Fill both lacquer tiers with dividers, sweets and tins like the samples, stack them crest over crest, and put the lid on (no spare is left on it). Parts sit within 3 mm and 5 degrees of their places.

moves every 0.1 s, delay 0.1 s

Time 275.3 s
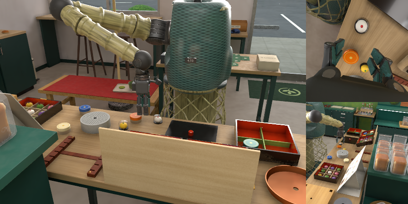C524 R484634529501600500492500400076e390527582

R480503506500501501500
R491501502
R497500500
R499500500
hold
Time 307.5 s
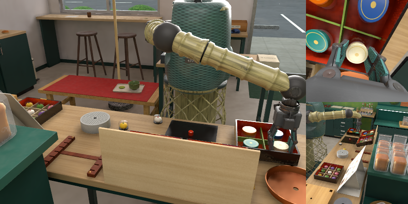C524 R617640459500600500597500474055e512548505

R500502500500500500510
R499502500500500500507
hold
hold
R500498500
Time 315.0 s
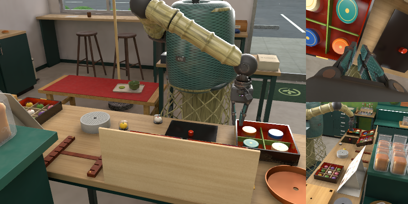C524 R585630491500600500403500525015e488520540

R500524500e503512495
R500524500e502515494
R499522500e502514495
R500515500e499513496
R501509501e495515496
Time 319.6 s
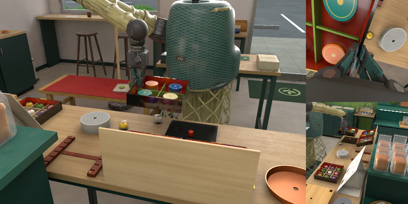C524 R480599519499600501403498526006e405508605

R491495502
hold
hold
R501497499498500497500
hold
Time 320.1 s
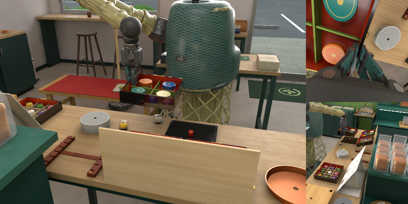C524 R475597520498600501404498526006e404508609

R501498500498500497500
hold
hold
R500497500
R498499501498500497500
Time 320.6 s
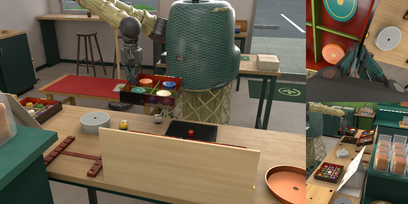C524 R475597520500600501404499526006e403508610

R496502501
R492506502498499498500e502497504
R489509502499498498500e505490505
R486510503498498498500e504489508
R481513504498499498500e502490511
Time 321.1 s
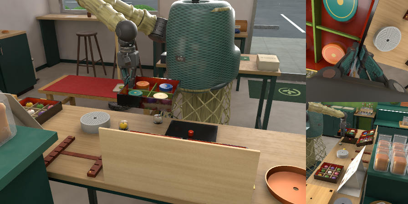C524 R471601520500600501403500524006e404506611

R476515506498499498500e504490510
R473516507498498498500e505487512
R470515507498498498500e507485511
R466515508e507484512
R461515510e509483511
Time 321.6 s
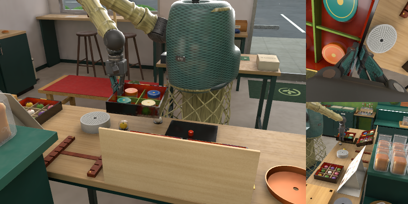C524 R457611523500600500402500521006e407498616

R457514512e510481511
R454512513e511482510
R451510514e511483510
R447508517e510485509
R443505519499502499500e509486509
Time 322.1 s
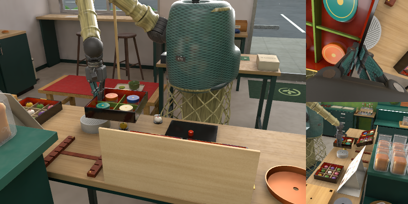C524 R432620530501600500402501521006e413487621

R441503521e508488509
R439501523499502499500e506490510
R438497525499502499500e503492511
R439494527499503499500e501494512
R444492528e500496513
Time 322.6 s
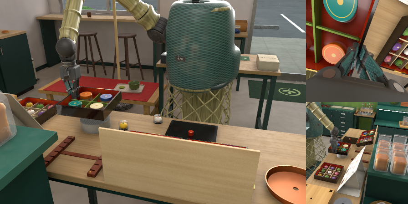C524 R399621542501600500403501524006e418480625

R450491527499502499500e499497513
R456490524499502499500e498498512
R462489521499502499500e497499512
R471490518e496500511
R479492514e496501509
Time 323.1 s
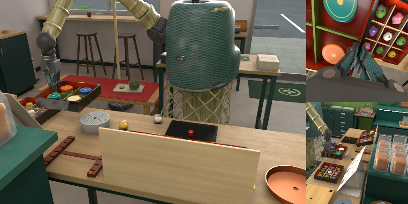C524 R373618555501600500404501527006e418478630

R488494508499501498500e496502508
R496496503e496502507
Re496502506
Re496502506
Re495502507
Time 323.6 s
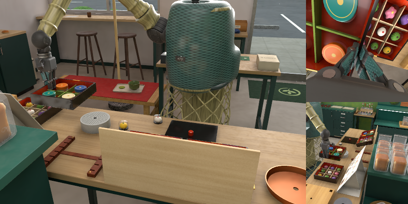C524 R368617558501600500404501528006e418477630

Re495502508
Re495503508
Re496503508
R502496500e496502508
Re496501507
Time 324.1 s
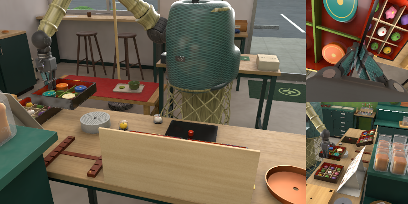C524 R369617558501600500404501528006e419477630

Re495502507
Re495503507
Re495503508
Re495502508
Re495502507
Re495503507
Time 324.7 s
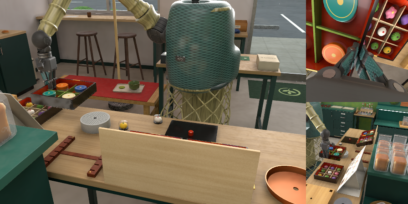C524 R369616558501600500404501528006e419477631

R501499499e494504506
R500501496e493506503
R499504493e492508500
R499508490e491511497
R498510487e490513493
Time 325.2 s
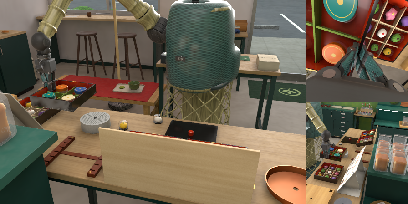C524 R368619556501600500404501528006e418478629

R497512486e489514492
R497512487e489515493
R497509489e490513496
R499504492e492509500
R500501496e493506503
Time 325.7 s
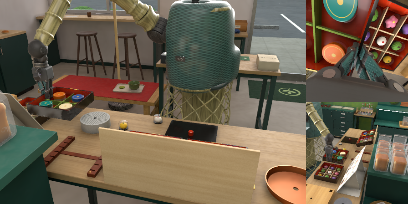C524 R366626550501600500404501528006e415484621

R501499498e494504506
Re495503507
Re495502508
Re495502508
Re495502507
Re495502507
Re495502507
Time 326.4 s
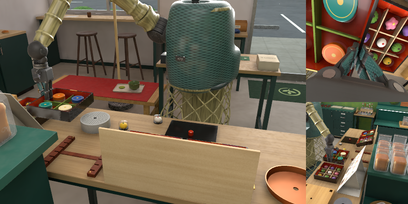C524 R366626549501600500404501528006e415485620

Re495502507
Re495502508
Re495502508
Re495502507
Re495502507
R500497500e495503508
R498497501e494504509
R493497503e492505510
R487498505498500499500e489507511
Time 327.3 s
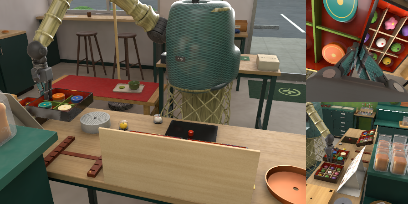C524 R365626549501600500404501528006e414486620

R480499507e486509513
R474499508e484512514
R469498509e482515516
R467499510498501499500e483516516
R466498511e483516515
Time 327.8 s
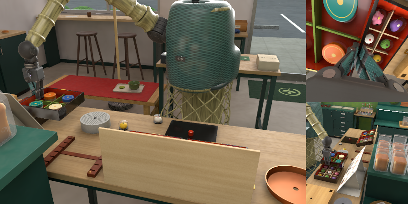C524 R351627553501600500404501528006e409490624

R466498511e483516514
R466498510498501499500e484517513
R466499510498501500500e485517513
R467499510e485518512
R470498510e486517511
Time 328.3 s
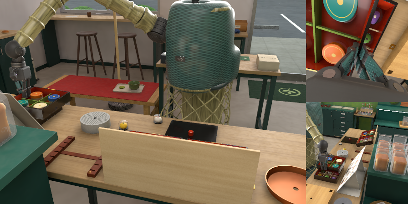C524 R332628559499600499404499529006e402499629

R474498508498500499500e488515510
R480498506e491512508
R487498504e494509507
R495499502e495507506
R499501501e496505505
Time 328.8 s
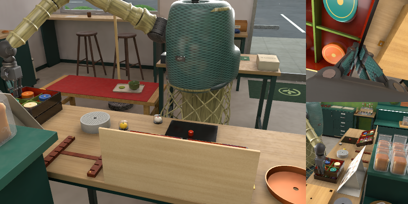C524 R320629562498600498404499529006e397505631

R501503501e496505504
R501504501e497504504
R503503501e499501505
R504500501e500498505
R505498501499500501500e501496504
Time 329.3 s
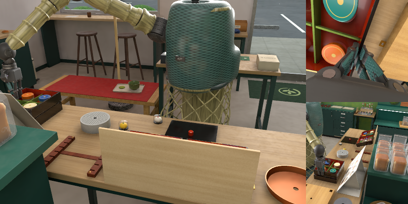C524 R320631563500600498404501529005e396508631

R504498500e500498501
R502501499501500500500e500502498
R500504499e499504495
R500504500e499503495
R500501500501500500500e500502495
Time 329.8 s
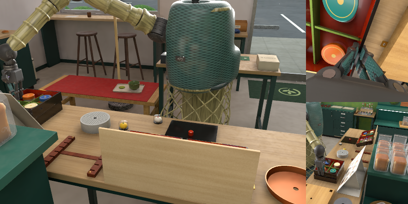C524 R321633563501600498404501529005e395508631

R501501500e500502496
Re500501496
Re500501496
Re500501496
Re500501496
Re500501496
Re500501496
Re500501496
Re500501496
Re500501497
R501498500499500498500
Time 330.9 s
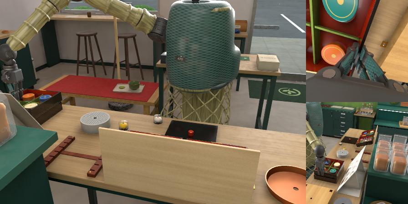C524 R321633563501600498404501529005e395508630

hold
hold
hold
R501497500499500498500
R501497500
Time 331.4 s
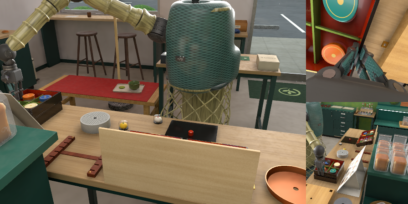C524 R321633563503600498404503529005e395509631

hold
hold
R501499500501500502510
hold
hold
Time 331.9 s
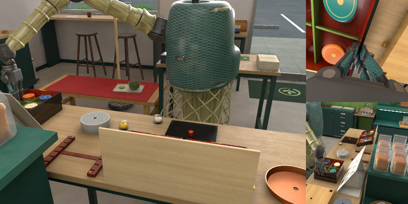C524 R321633563503600498404503529014e394510632

hold
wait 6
R501499499
hold
hold
hold
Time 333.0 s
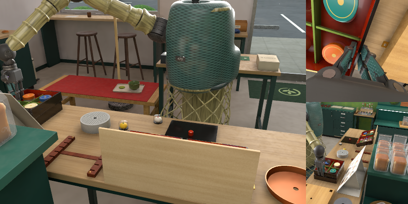C524 R321632563503600498404503529016e395509631

R500500500500500501484
hold
R501499499500500500500
hold
hold
R501501500499500499500
